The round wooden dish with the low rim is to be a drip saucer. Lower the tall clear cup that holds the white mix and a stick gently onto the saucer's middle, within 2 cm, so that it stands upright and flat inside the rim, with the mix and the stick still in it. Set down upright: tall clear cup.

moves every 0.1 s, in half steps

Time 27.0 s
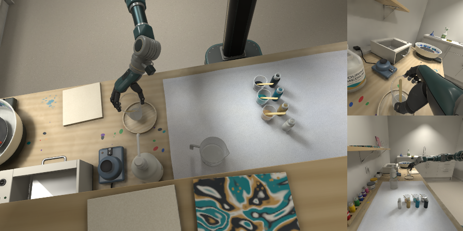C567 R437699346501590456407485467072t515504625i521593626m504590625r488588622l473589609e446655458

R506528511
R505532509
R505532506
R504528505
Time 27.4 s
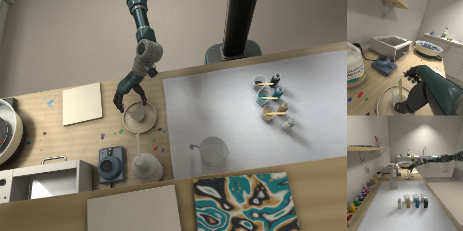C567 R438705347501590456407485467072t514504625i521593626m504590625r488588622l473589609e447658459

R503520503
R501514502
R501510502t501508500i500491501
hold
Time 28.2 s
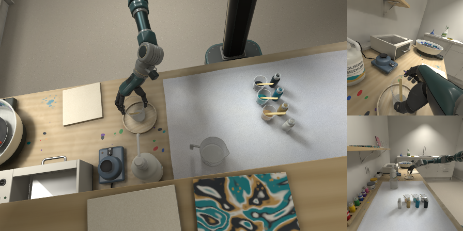C567 R438708347501590456407485467071t516505625i522593626m504590625r488588622l473589609e447660459

R501502504t499500500i500500501
Rt500499500i500501500m500501500r500501500l500501500
Rt500498500i500501500m500502500r500502500l500502499
Rt500498500i500501500m500503500r500503500l500503499
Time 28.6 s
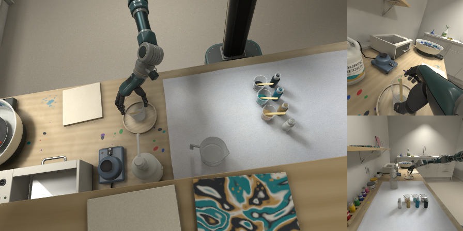C567 R438709347501590456407485467075t516503625i522596625m504591625r488589622l473589609e447660459

R501496502t500497500i500502500m500504500r500504500l500504499
R501494502t500490500i500508499m500509500r500511500l500507497
R501490502t500484498i499510498m500513500r500515500l500510496
R503480503t500488498i499507499r500513500
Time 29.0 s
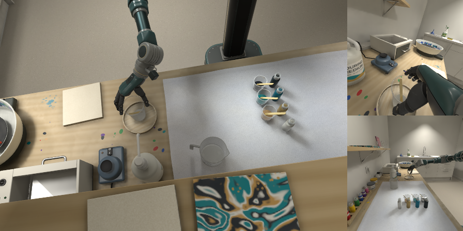C567 R438708347501590456407485467094t516493624i522603625m504600626r487599622l474593608e447659459

R503470503
R503458503t500499500l499507496e496482501
R504448505e496480501
R510434512l499505497e496486508
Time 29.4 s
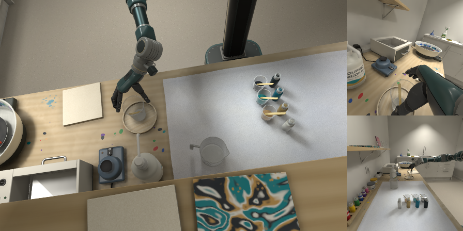C567 R438701348501590456407485467096t516487623i521606624m504606625r487606622l473600604e446655460

R519426523
R528432539
R532444546
R528462541
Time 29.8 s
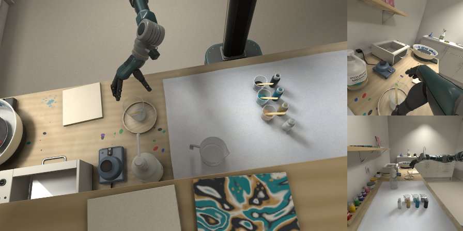C567 R443688354501590456407485467096t516488623i521606624m504606625r487606622l473601604e446660464

R521474529
R513488516
hold
hold
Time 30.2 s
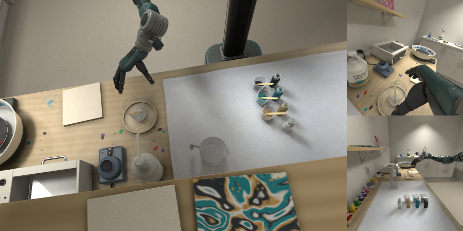C567 R445684358501590456407485467096t516488623i521606624m504606625r487606622l473601604e447662466

hold
hold
hold
hold
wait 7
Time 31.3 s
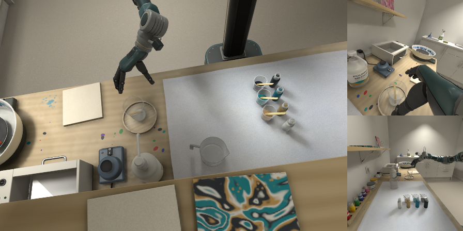C567 R445684358501590456407485467096t516488623i521606624m504606625r487606622l473601604e447662466

hold
hold
hold
hold
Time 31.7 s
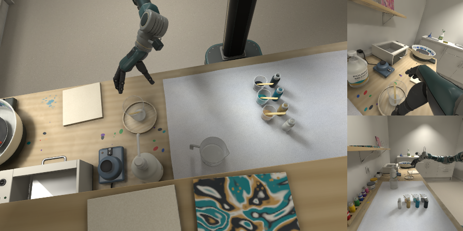C567 R445684358501590456407485467096t516488623i521606624m504606625r487606622l473601604e447662466

done
